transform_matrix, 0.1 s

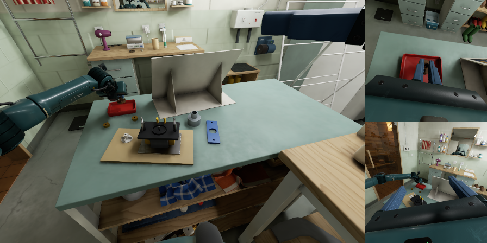R 361 -93 437, 63 78 -7, 75 -58 32, 110. L 714 401 76, 67 18 -72, 27 -96 2, 12. Base. Camera 115 11 437, 77 11 -62, 14 -99 0
right matrix: -0.210 0.751 0.625 0.361 0.254 -0.576 0.777 -0.093 0.944 0.322 -0.070 0.437; gripper: 0.110
left matrix: 0.687 0.273 0.673 0.714 0.208 -0.962 0.177 0.401 0.696 0.018 -0.718 0.076; gripper: 0.012
base: 0.000 0.000 0.000

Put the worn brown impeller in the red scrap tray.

right matrix: -0.211 0.751 0.626 0.361 0.254 -0.576 0.777 -0.093 0.944 0.323 -0.070 0.438
left matrix: 0.687 0.273 0.673 0.694 0.209 -0.962 0.176 0.405 0.696 0.019 -0.718 0.065; gripper: 0.000
